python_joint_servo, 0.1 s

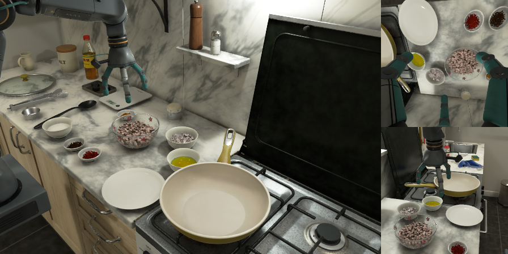R joints 14 15 89 -34 89 -97, 493 -143 259, -1 -13 -99, 52 85 -12, 134, tips 0 -75 146, 65 37 146, -65 37 146. Torso joints 496. Camera -79 -986 702, 62 60 -50, 69 -72 0
arm.servo_j([0.249, 0.262, 1.559, -0.588, 1.551, -1.696])
arm.gripper.move(0.134)
arm.move_thumb(0.000, -0.075, 0.146)
arm.move_index(0.065, 0.037, 0.146)
arm.move_middle(-0.065, 0.037, 0.146)
torso.move(0.496)

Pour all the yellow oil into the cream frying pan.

arm.servo_j([0.327, 0.375, 1.519, -0.595, 1.426, -1.529])
